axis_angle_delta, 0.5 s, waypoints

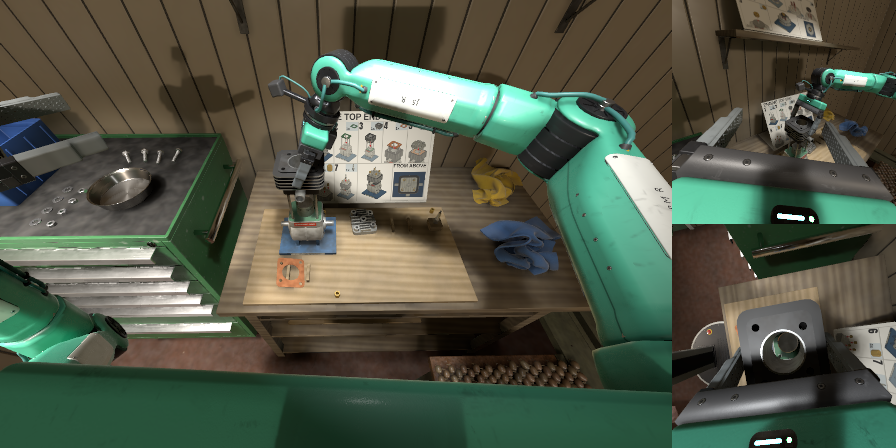R 593 108 284, -2 40 -92, 100 6 0, 100. L 416 352 481, 79 -61 -7, -61 -78 -10, 110. Base. Head 2 50. Camera 133 5 639, 63 3 -77, 4 -100 0

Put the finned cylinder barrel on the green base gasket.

right position: 0.0 -0.1 -4.7; rotation: 0.99 0.03 -0.12 0.1; gripper: 9.0
left position: 0.0 0.0 0.0; rotation: 0.47 -0.88 0.05 0.1
